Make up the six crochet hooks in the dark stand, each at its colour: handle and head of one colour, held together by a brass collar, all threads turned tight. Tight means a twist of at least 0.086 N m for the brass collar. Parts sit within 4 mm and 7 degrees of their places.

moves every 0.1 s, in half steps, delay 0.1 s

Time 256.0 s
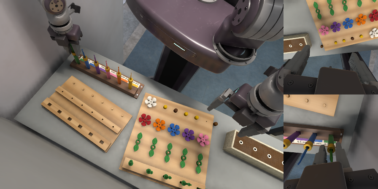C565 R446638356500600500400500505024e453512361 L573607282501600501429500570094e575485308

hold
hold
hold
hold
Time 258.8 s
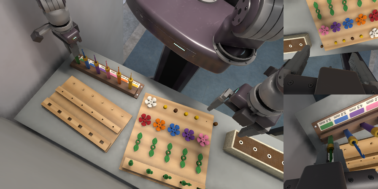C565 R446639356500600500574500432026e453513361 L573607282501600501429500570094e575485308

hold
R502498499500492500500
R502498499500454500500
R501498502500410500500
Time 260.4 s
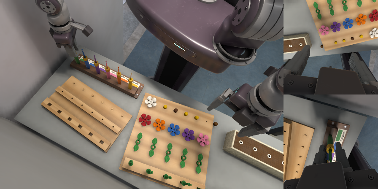C565 R446638356500600500482500598024e453512361 L573607282501600501429500570094e575485307

R501500502500386500500
R501498502498386501500
R503498501498386501500
R503498501500390500500
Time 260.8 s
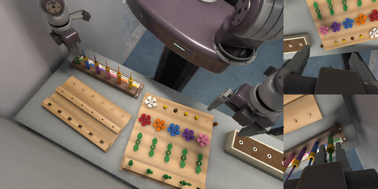C565 R446639356500600500415500552024e453512361 L573607282501600501429500570094e575485307

R501498502500412500500
R501498502500440500476
R501498502500470500500
hold
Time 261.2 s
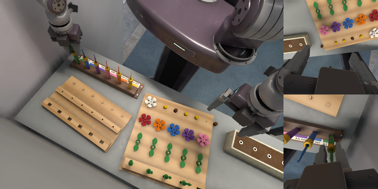C565 R446639356500600500400500498016e453512361 L573607282501600501429500570094e575485308

hold
hold
hold
hold
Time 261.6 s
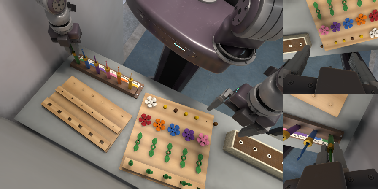C565 R446639356500600500400500497016e453512361 L573607282501600501429500570094e575485308

hold
R501500502500546500500
R501500502500592500500
R503498501501614502500
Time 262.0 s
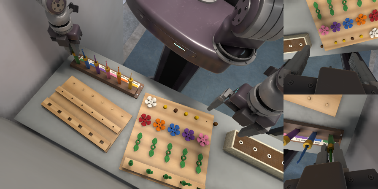C565 R446639356500600500404500528016e453513361 L573607282501600501429500570094e575485307

R501498502500616500500
R501498502500616500500
R501498502500614500500
R501500502501614502500
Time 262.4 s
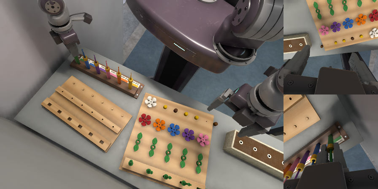C565 R446639356500600500457500590016e454512361 L573607282501600501429500570094e575485308

R501500502501614502500
R502500504503614501500
R502500504503614501500
R502500504503614501500
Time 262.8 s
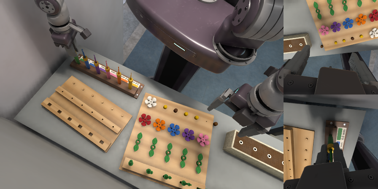C565 R446639356500600500538500592016e453513361 L573607282501600501429500570094e575485307

R503500503503614501500
R503498503500614500500
R503498503500614500500
R503500503502614499500
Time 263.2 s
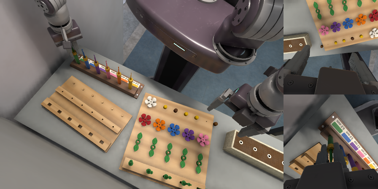C565 R446639356500600499594500534016e453512361 L573607282501600501429500570094e575485308

R503500503503614501500
R503500503503614501500
R502498504502610499500
R502498504500588500500
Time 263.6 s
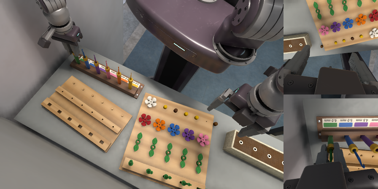C565 R446639356500600500589500454016e453513361 L573607282501600501429500570094e575485308

R503500503502560499510
R503500503503530501508
R503498501500502500500
R500498500500454500500
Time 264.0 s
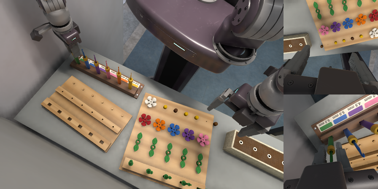C565 R446639356500600500574500432024e453513361 L573607282501600501429500570094e575485308

R501498502500410500500
R501498502500388500500
R501498502497384499500
R501500502497384499500
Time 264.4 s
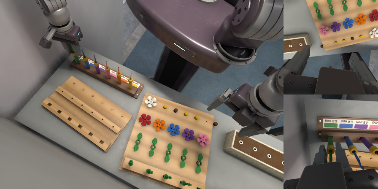C565 R446639356500600500600500498024e453513361 L573607282501600501429500570094e575485308

R501500502500386500500
R503498501500386500500
R503498501499386498500
R503498501499386498500
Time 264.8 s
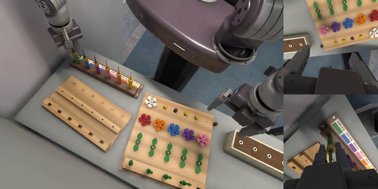C565 R446639356500600500568500573024e453513361 L573607282501600501429500570094e575485308

R501500502500386500500
R501500502500386500500
R501498502499386498500
R503498501499386498500
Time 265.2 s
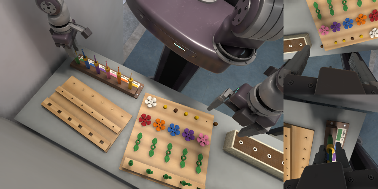C565 R446639356500600500492500600024e453513361 L573607282501600501429500570094e575485308

R501498502498386501500
R503500501498386501500
R503500503500386500500
R503500501500386500500
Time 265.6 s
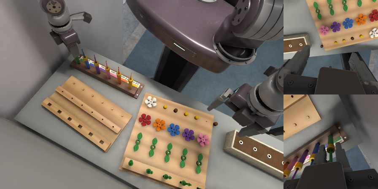C565 R446639356500600500421500561024e453513361 L573607282501600501429500570094e575485307

R501498502500392500500
R501498502500414500500
R501498502500440500476
R501498502500470500500
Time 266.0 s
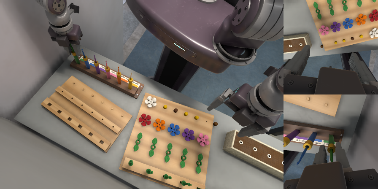C565 R446639356500600500400500501017e453513361 L573607282501600501429500570094e575485307

R500498500500490500500
hold
hold
hold
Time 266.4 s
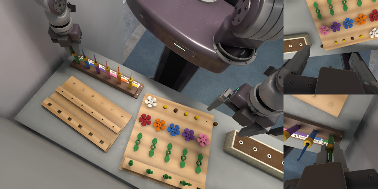C565 R446639356500600500400500497017e453513361 L573607282501600501429500570094e575485308

hold
R501498502500546500500
R501498502500592500500
R501498502501614502500
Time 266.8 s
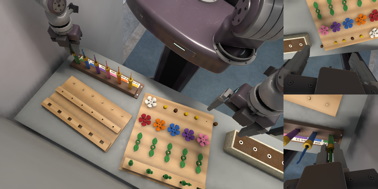C565 R446639356500600500404500528017e453513361 L573607282501600501429500570094e575485308

R501498502501616502500
R501498502501616502500
R501498502501614502500
R501498502501614502500
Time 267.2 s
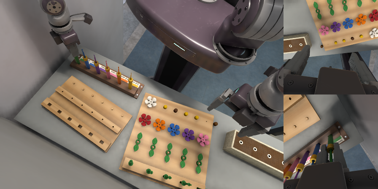C565 R446639356500600500457500590016e453513361 L573607282501600501429500570094e575485308

R503498501500614500500
R503498501500614500500
R502498504500614500500
R502498504502614499500
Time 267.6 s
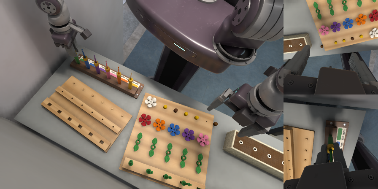C565 R446639356500600500538500593016e454513361 L573607282501600501429500570094e575485308

R502500504502614499500
R503500503503614501500
R503500503503614501500
R503500503503614501500
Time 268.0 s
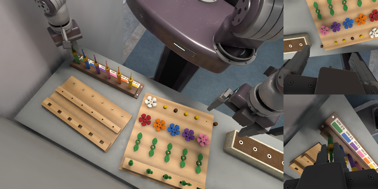C565 R446639356500600500594500534016e453513361 L573607282501600501429500570094e575485308

R503500503502614499500
R503500501500614500500
R502498504502610499500
R502498504503586501500
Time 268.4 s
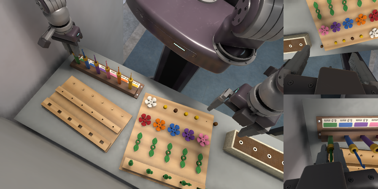C565 R446639356500600499589500454016e453513361 L573607282501600501429500570094e575485307

R503498503503560501510
R503500501500530500508
R501500502500510500500
hold
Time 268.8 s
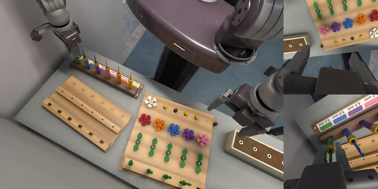C565 R446639356500600500573500431024e453513361 L573607282501600501429500570094e575485308

R501498502500492500500
R503498501500452500500
R503498501500410500500
R501498502498390501500
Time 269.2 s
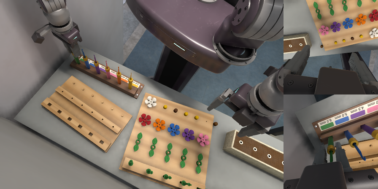C565 R446639356500600500591500458024e453513361 L573607282501600501429500570094e575485308

R501498502497386499500
R501498502499386498500
R501500502500386500500
R503500501500386500500
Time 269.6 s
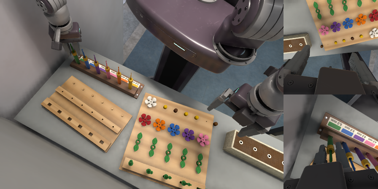C565 R446639356500600500592500539024e453513361 L573607282501600501429500570094e575485308

R503498501499386498500
R501498502497386499500
R501498502498386501500
R501498502498386501500
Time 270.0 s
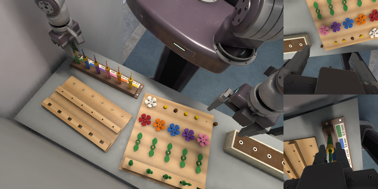C565 R446639356500600500533500594024e453513361 L573607282501600501429500570094e575485307

R503498501500386500500
R503500501500386500500
R503500501500386500500
R501500502500386500500
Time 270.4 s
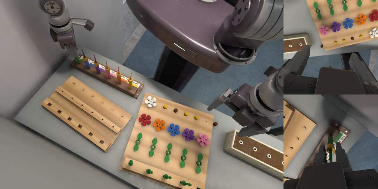C565 R446639356500600500452500588024e453513361 L573607282501600501429500570094e575485308

R502498504500386500500
R501498502500386500500
R503498501500390500500
R502498499500412500500
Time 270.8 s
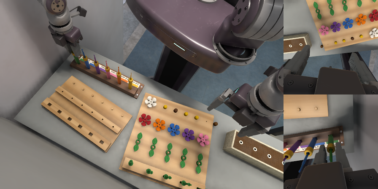C565 R446639356500600500403500525024e454513361 L573607282501600501429500570094e575485307

R501498502500440500476
R501498502500470500500
hold
hold
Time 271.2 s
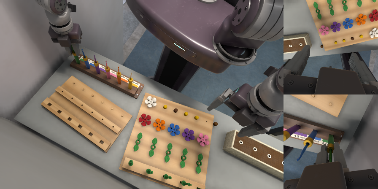C565 R446639356500600500400500496016e454513361 L573607282501600501429500570094e575485308

hold
hold
R501498502500546500500
R501498502500592500500
R501498502500614500500
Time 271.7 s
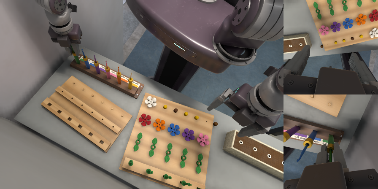C565 R446639356500600500402500518016e454513361 L573607282501600501429500570094e575485308

R500498500500616500500
R500498500500614500500
R500498500500614500500
R501498502501614502500
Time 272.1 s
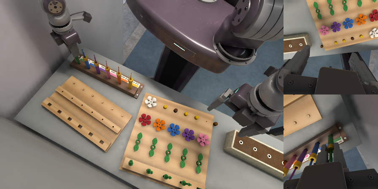C565 R446639356500600500448500585016e454513361 L573607282501600501429500570094e575485308

R501498502501614502500
R502500504501614502500
R502500504503614501500
R502500504502614499500
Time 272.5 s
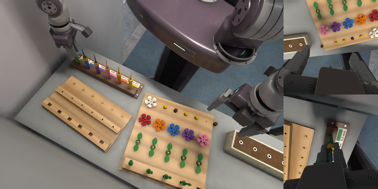C565 R446639356500600500528500596016e454513361 L573607282501600501429500570094e575485308

R502500504502614499500
R503500503503614501500
R503500503503614501500
R503500503503614501500
